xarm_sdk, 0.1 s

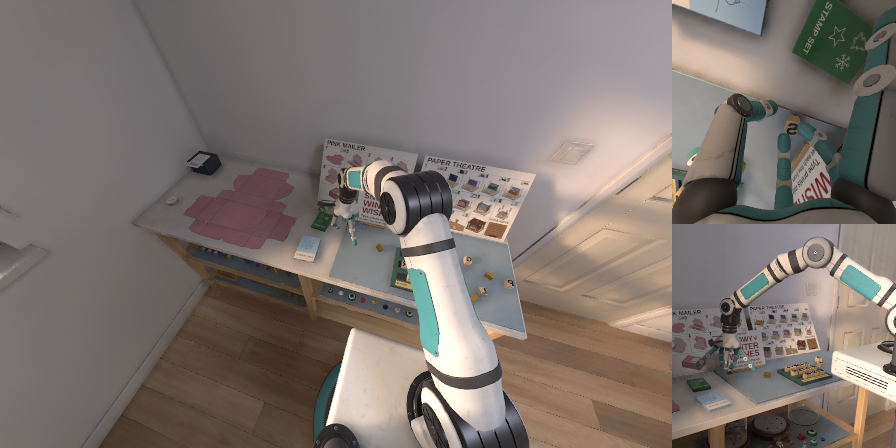R 599 363 73, -2 7 -100, 85 -53 -5, 36, tips 0 -26 147, 113 -36 129, 15 21 147, -15 21 147, -112 -36 130. Base. Camera 15 212 827, 59 19 -78, 30 -95 0
arm.set_servo_cartesian([599.3, 363.2, 72.8, -177.1, -3.0, 57.7])
arm.set_gripper_position(195)
arm.move_thumb(0.0, -26.1, 147.2)
arm.move_index(112.7, -36.3, 129.4)
arm.move_middle(15.1, 21.4, 147.0)
arm.move_ring(-15.3, 21.3, 146.7)
arm.move_little(-111.8, -36.1, 130.3)
base.move(0.0, 0.0, 0.0)

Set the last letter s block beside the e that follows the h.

arm.set_servo_cartesian([609.1, 353.0, 70.4, -177.3, -1.1, 32.7])
arm.move_thumb(0.0, -26.9, 147.1)
arm.move_index(112.6, -36.2, 129.4)
arm.move_middle(15.2, 21.4, 146.9)
arm.move_ring(-15.4, 21.5, 146.8)
arm.move_little(-112.4, -36.2, 129.7)
